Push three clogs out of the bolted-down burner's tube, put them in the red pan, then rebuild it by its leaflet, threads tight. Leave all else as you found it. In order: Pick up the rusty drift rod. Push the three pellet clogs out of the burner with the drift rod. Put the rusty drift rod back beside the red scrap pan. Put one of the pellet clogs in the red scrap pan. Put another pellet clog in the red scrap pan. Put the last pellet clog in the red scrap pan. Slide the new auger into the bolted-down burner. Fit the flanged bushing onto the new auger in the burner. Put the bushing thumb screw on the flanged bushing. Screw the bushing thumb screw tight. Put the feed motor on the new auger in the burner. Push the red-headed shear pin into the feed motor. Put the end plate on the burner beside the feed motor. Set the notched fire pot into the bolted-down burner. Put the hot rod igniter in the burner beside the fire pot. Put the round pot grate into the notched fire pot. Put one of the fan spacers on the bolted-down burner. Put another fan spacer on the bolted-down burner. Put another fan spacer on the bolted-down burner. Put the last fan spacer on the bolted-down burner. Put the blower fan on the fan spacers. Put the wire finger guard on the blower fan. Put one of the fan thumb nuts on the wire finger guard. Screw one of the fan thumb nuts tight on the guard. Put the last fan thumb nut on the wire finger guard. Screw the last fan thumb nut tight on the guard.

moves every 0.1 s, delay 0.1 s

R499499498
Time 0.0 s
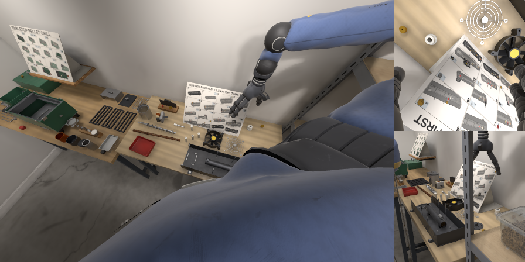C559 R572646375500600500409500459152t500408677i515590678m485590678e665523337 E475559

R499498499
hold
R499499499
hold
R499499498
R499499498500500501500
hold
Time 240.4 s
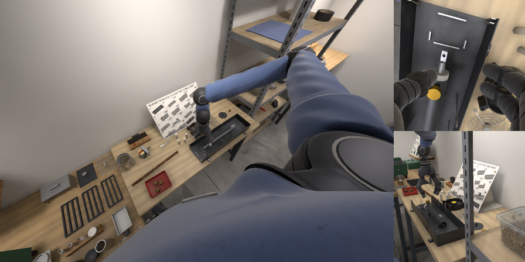C555 R506694369504600507418499557064t500456676i515542678m485543678e599570387 E476555

R444496491503467498500
R442497490503470499500
R442497489503472500500
R442498489503472500500e445501508
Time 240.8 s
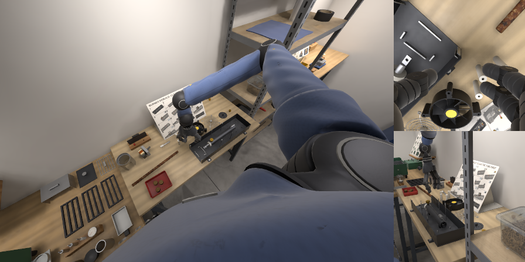C555 R482694366501599512401500514064t500456676i515542678m485543678e573570395 E476555

R442498489503474500500e444501505
R441498489502476500500e442491504
R442498488502478500500e440483502
R442497489502479501500e446486499
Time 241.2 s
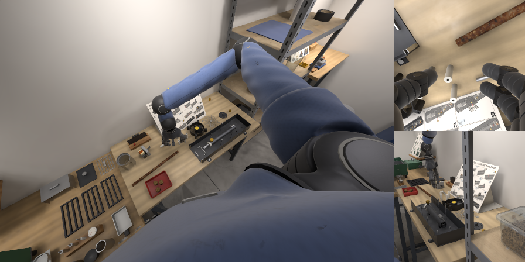C555 R457694362497599515403501477064t500456676i515542678m485543678e545566396 E476555

R443498488502480502500e454496496
R443498488502480502500
R443497489502481501500
R443498489501481501500e460501492
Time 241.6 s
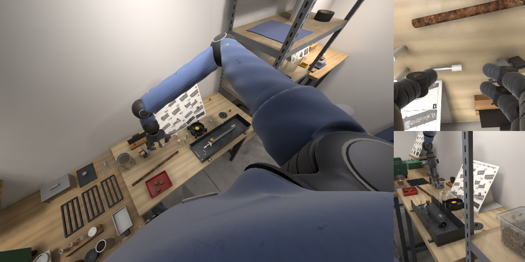C555 R433693358491598516414501449064t500456676i515542678m485543678e524565394 E476555

R444499489501482502500e461500490
R448498490502483502500
R459498491502486502500
R472498494501491501500
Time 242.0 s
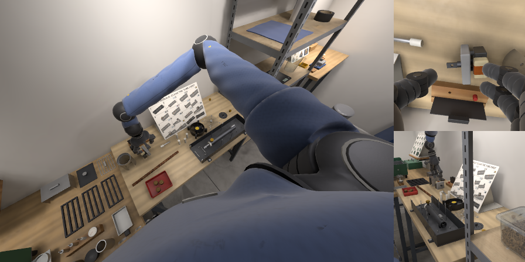C555 R412693354487598515429501430064t500456676i515542678m485543678e509565390 E476555

R486498497500495501500
R496498498
hold
hold
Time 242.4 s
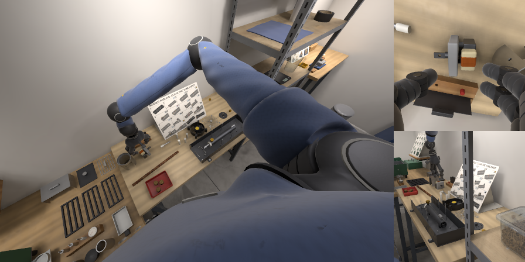C555 R408693353485598514432500427064t500456676i515542678m485543678e506565389 E476555

R499508498501499500500
R499518497501498500500
R499523497e499515498
R499523498500499501500e500514498
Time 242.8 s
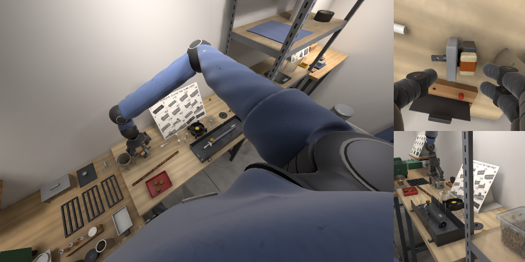C555 R408699353485598515433501425064t500456676i515542678m485543678e506569388 E476555

R500520498e501514498
R500516498
R500508498500500500500
R500502499
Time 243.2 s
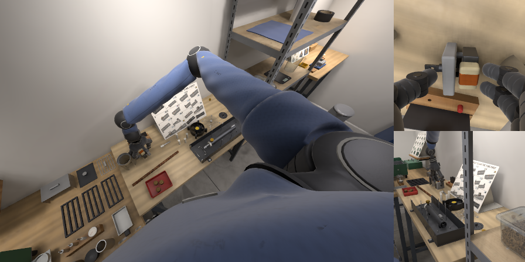C555 R408707353484598514434500425064t500456676i515542678m485543678e505573387 E476555

hold
Rt500504500i500496500m500495499
Rt500505500i500495500
Rm500495500
Rt500505500i500495500m500496500
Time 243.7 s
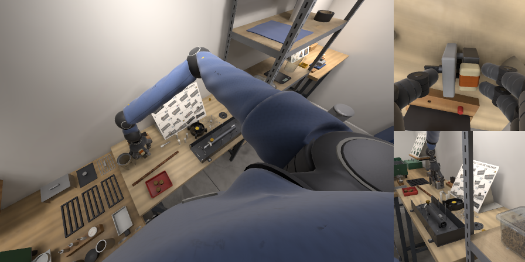C555 R408707353484598514434500425057t500460676i515539678m485539678e505573388 E476555

Rt500505500i500495500m500496500
Rt500505500m500500501
Rt500505500i500501500m500501500
Rt500500501i500499500m500499500
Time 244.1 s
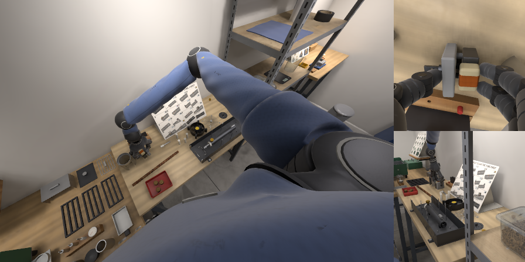C555 R408707353484598514434500425050t500464676i515537678m485537678e505573388 E476555

Rt500507498i500493498m500493498
Rt500515496i500485497m500486497
Rt500521493i500481496m500482496
Ri500482496
Rt500521493i500482496m500483496
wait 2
R502487499
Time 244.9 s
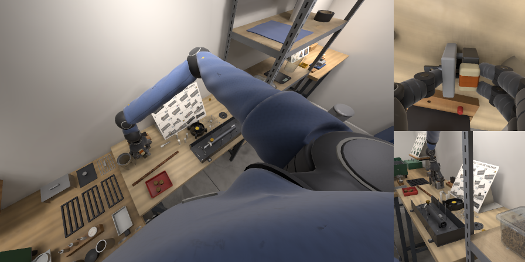C555 R408707353484598514434500425046t500467676i515535678m485536678e506573388 E476555

R507477499
R523476499500501500500
R542480499500503500500e535489512
R553484500500504500500e544488514
